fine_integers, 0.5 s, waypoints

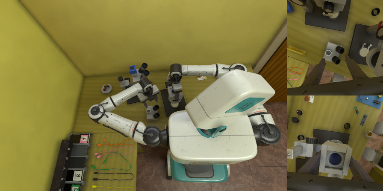R 397 114 223, 1 1 -100, -98 -18 -1, 83. L 342 280 189, 0 0 -100, 50 -87 0, 68. Base. Camera -135 156 1240, 45 15 -88, 2 -99 -16
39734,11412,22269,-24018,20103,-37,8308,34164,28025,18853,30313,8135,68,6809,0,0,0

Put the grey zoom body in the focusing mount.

39684,11333,21754,-24029,20104,-37,7304,34116,28046,18848,30313,8136,73,6809,14,-10,-5
